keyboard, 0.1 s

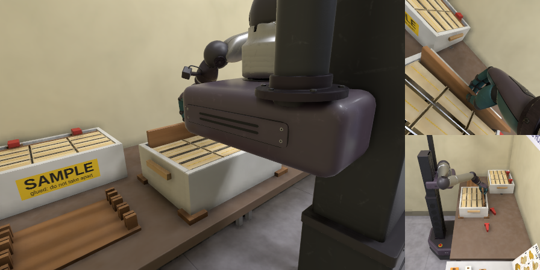R -48 195 759, 3 100 3, -76 0 65, 6, tips 15 35 124, 21 58 125, 3 55 125, -12 52 122, -28 53 109. Base. Camera 1145, -1 31 95, 100 5 0

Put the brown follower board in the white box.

> d1 f8 l1 x6
